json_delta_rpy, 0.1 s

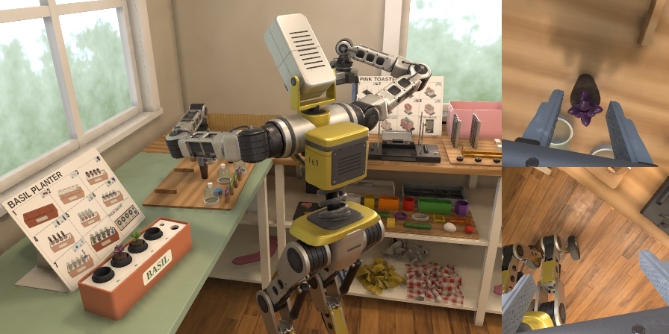R 281 -350 1117, 0 0 -100, 0 -100 0, 110. L 544 166 910, 0 0 -100, 71 -70 0, 47. Base. Camera -1014 868 1583, 79 -47 -39, -53 -85 -6

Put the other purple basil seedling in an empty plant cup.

{"left": {"position": {"x": 0.1, "y": 0.0, "z": -3.6}}}
